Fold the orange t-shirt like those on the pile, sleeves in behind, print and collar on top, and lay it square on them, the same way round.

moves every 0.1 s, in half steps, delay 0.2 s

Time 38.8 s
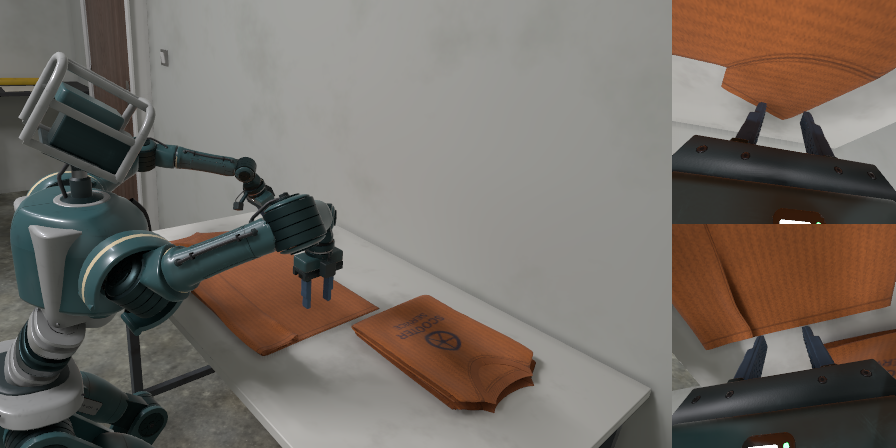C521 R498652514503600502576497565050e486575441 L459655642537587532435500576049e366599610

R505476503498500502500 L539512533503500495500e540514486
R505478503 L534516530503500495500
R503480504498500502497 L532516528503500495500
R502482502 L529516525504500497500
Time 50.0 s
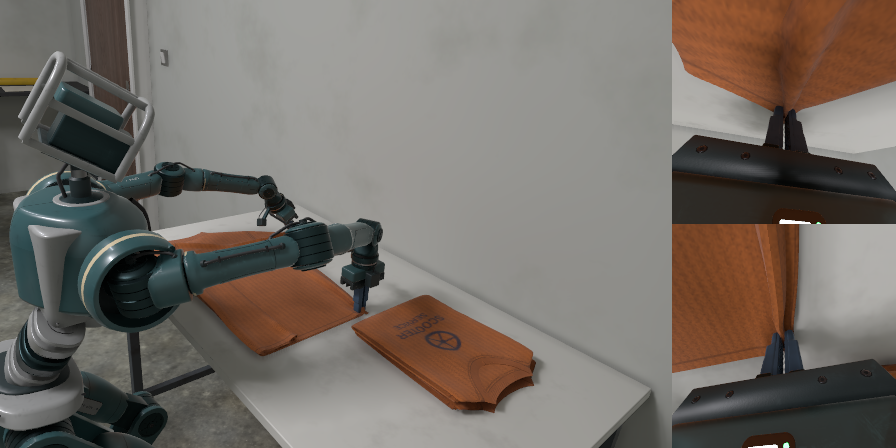C521 R526671537500600500576500565004e492599473 L474669656542584536435500576005e385613603

R500502498500500500500 L497492496
R499498496 L495478495
R497492496502500498500 L491464496500500500495
R497490496 L489460494e483468509
R498488498502500498500 L488458490
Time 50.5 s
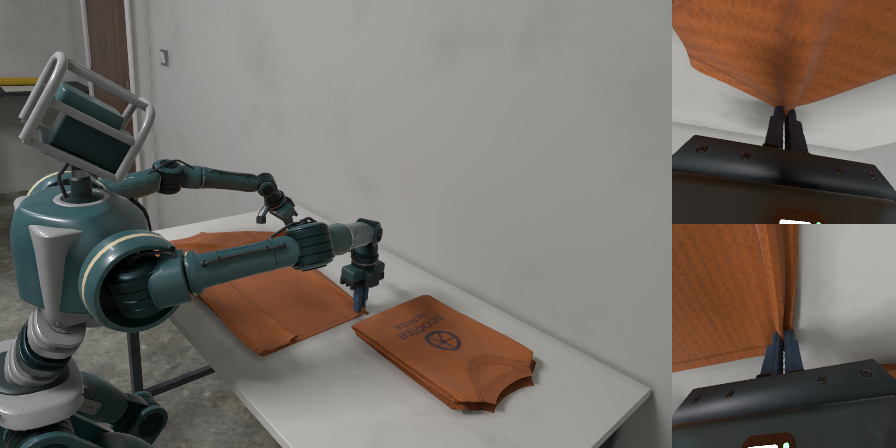C521 R526670537501600501576499565004e492598471 L473665655542584535435500576004e383610604

R498488498 L488460488
R498488498502500498500 L484460489
R497490496504500497500 L481460487
R495490495505500495500 L480460483
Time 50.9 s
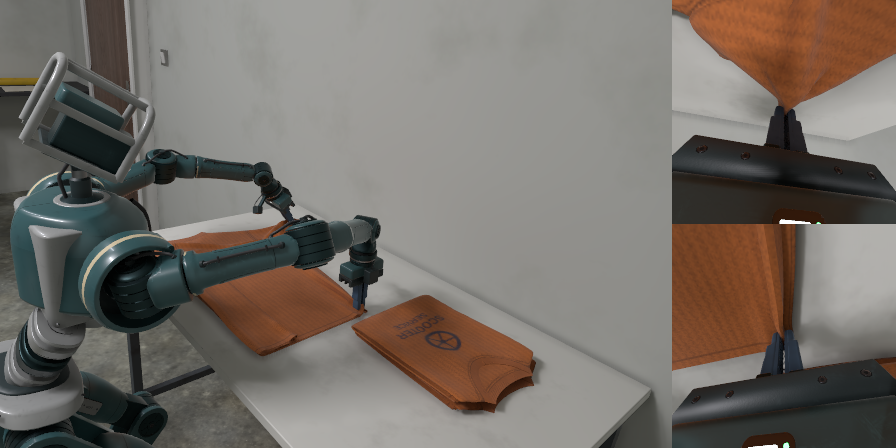C521 R525668537502600502576497565004e492597470 L471657653542584536435500576004e379605606

R495488495505500495500 L478460480
R495488497503500495500 L473462477
R495490495503500495500 L471464477e465470507
R493490495505500495500 L469466475e464470505
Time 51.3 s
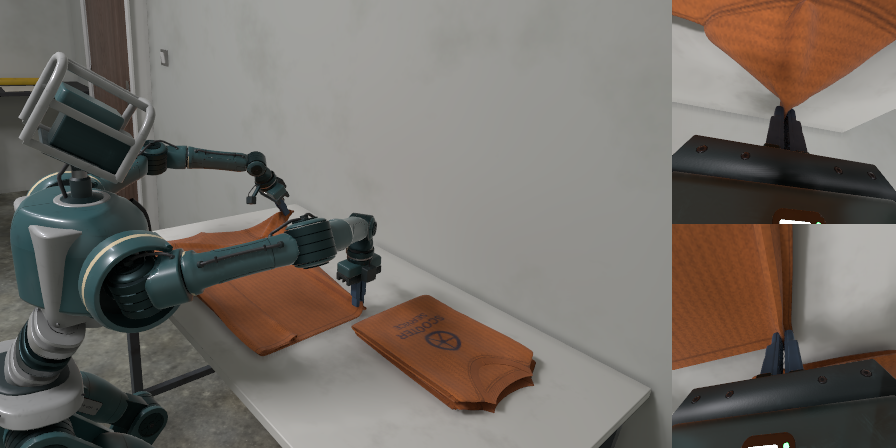C521 R524666536506600505576492565004e493594466 L466648649542584536435500576004e372599608

R493490493505500495500 L468470474
R493492493503500495500 L466472472
R493490493505500493500 L464474470
R490492492505500493500 L461478469498498500500
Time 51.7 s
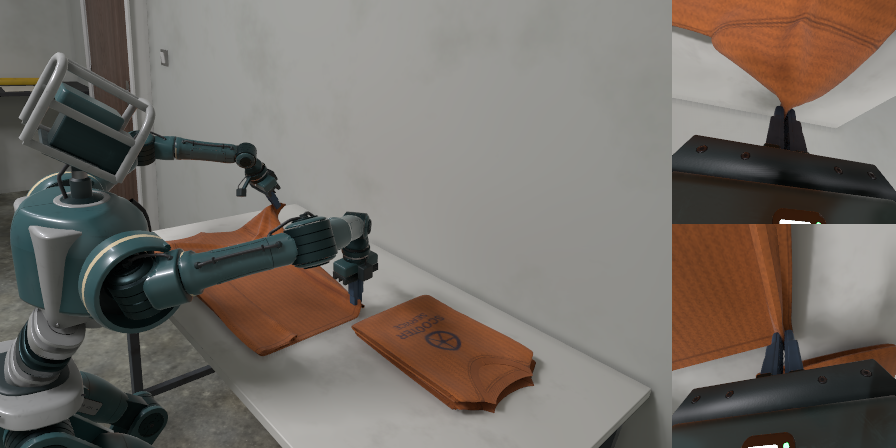C521 R523663534510599509575487564004e493591461 L458640642542584536435500576004e361592609

R490492490505500495500 L461480467
R490494490505500495500 L459486467
R488496492505500493500 L459494467e458490502
R488498492507500493500e503502473 L457498466e457490500
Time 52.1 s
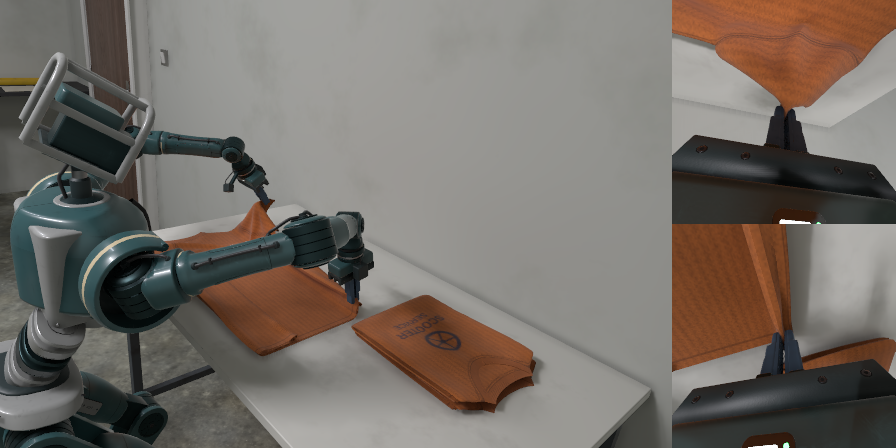C521 R521662533514598512575481563004e493590457 L451636636542584536435500576004e354590610

R490498492507500493500e505510471 L457498466
R492500491505500493500 L459500465
R490500492505500493500 L461502467
R490500492505500495500 L464504470
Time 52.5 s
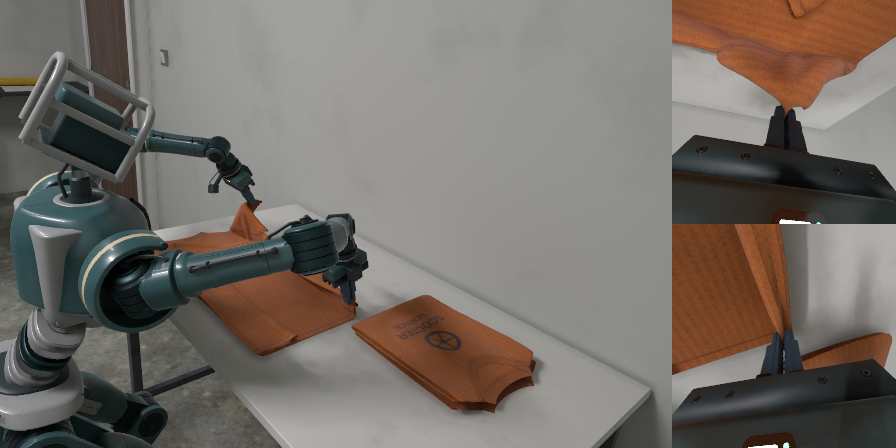C521 R518661531520597517574474562004e493590451 L441635628542584536435500576004e345589610

R490500492505500495500 L466506472500500500500
R493502493505500493500 L468514474
R493504493505500495500 L471518475500500498500
R493506493505500495500 L473520477
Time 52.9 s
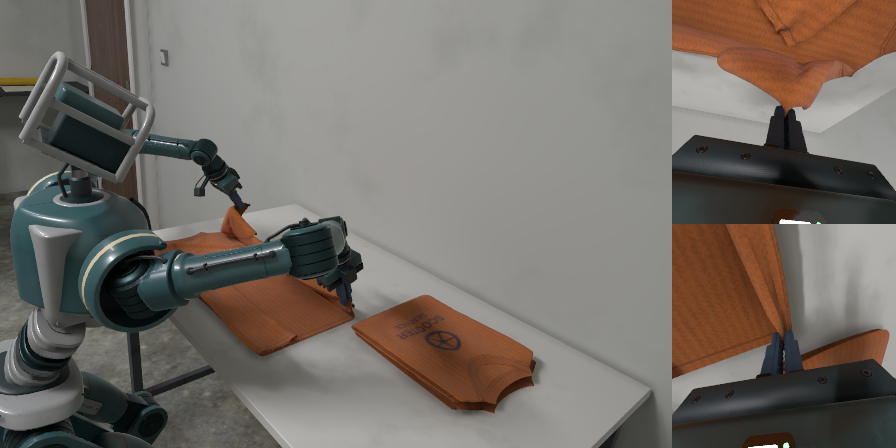C521 R516661529525595521572468561004e493589446 L433636621542584536435500576004e337590610

R491506496505500495500e501510484 L473520479502502500500
R493504495505500495500e503516483 L476522480e479506498
R495504495503500495500e503516485 L478520482500500500500
R495504497503500495500 L480520483
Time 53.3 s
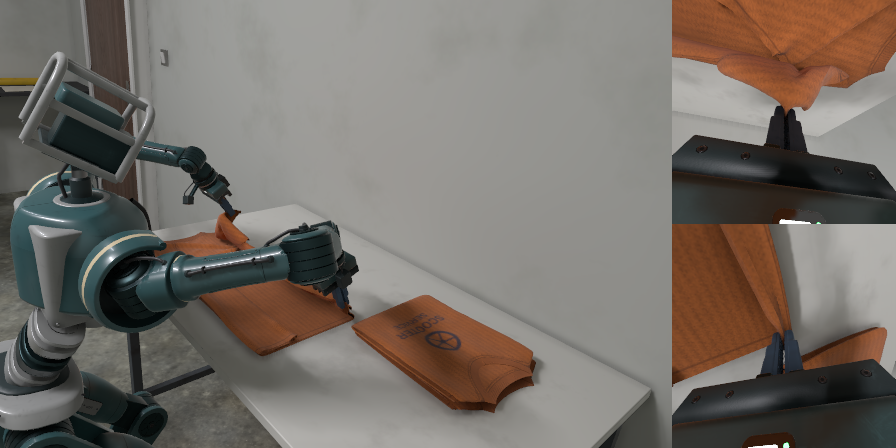C521 R515662528529593525571462560004e493590443 L427641616543583537435500576004e331593610

R495506497503500495500 L481522485
R495506497503500495500 L483522485500500498500
R495506497503498495500 L483522487
R497504496503500495500 L486522489
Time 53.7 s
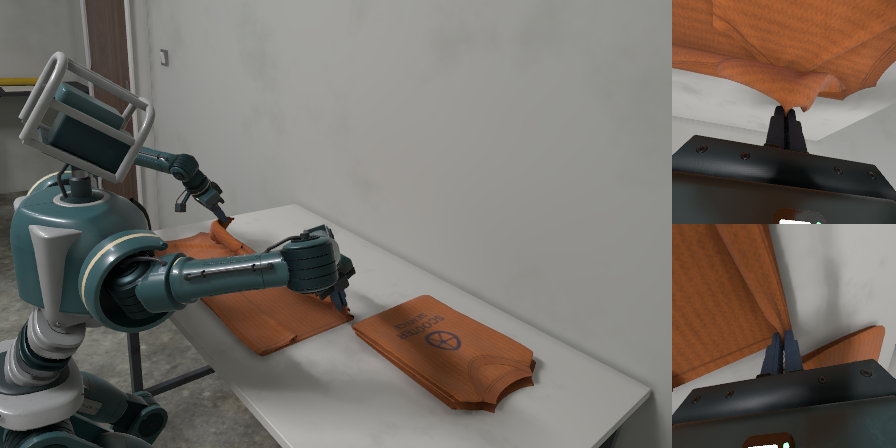C521 R513663527532591527569458559004e494593440 L423646612543582537435500576004e326596610

R497504496504500497500 L488522488
R497504496504500497500 L490520490502500500500
R498504498504500497500 L490516492
R498502500502500498500 L493510495
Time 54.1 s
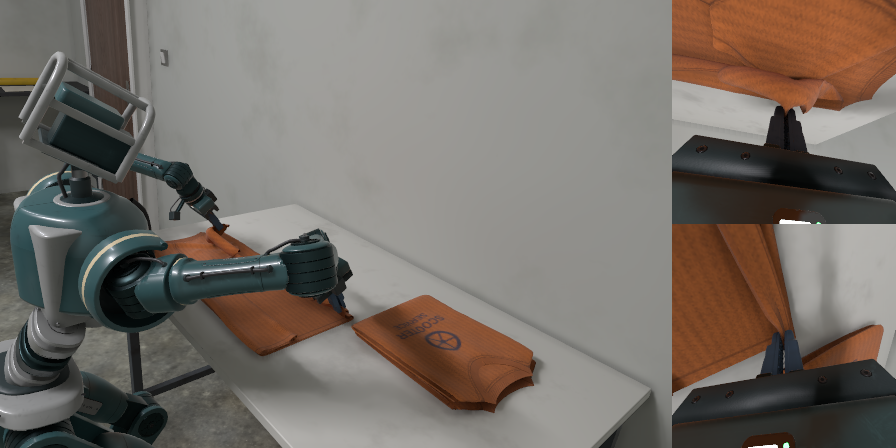C521 R513664526534589529568455558004e493593438 L420650609543582537435500576004e325597610

hold
hold
hold
R500500500
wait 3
